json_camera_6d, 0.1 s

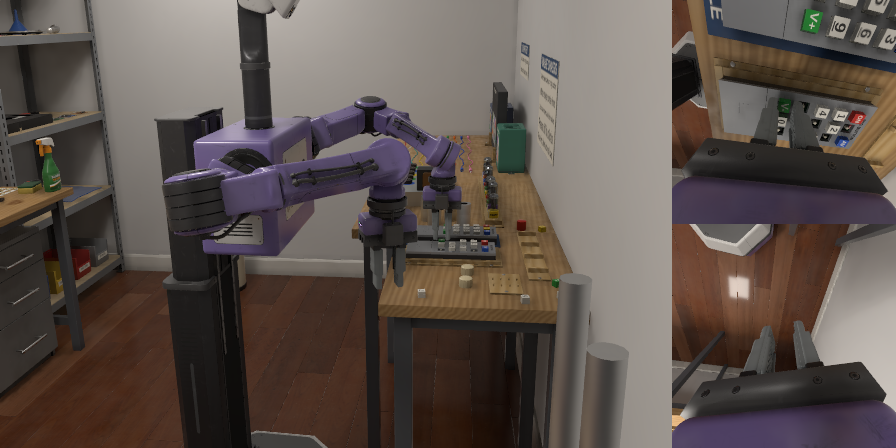R 93 99 1220, 3 96 29, 98 -8 17, 28. L 272 26 1750, 3 96 29, 98 2 -18, 20. Base. Camera 589, -3 -96 -29
{"right": {"position": [0.093, 0.099, 1.220], "rotation": [-0.189, -0.275, 0.943, 0.981, -0.084, 0.172], "gripper": 0.028}, "left": {"position": [0.272, 0.026, 1.750], "rotation": [0.174, -0.288, 0.942, 0.984, 0.020, -0.176], "gripper": 0.020}, "base": [0.000, 0.000, 0.000]}

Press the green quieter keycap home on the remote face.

{"right": {"position": [0.093, 0.099, 1.220], "rotation": [-0.189, -0.275, 0.943, 0.981, -0.084, 0.172], "gripper": 0.028}, "left": {"position": [0.272, 0.024, 1.749], "rotation": [0.174, -0.287, 0.942, 0.984, 0.019, -0.176], "gripper": 0.020}, "base": [0.000, 0.000, 0.000]}
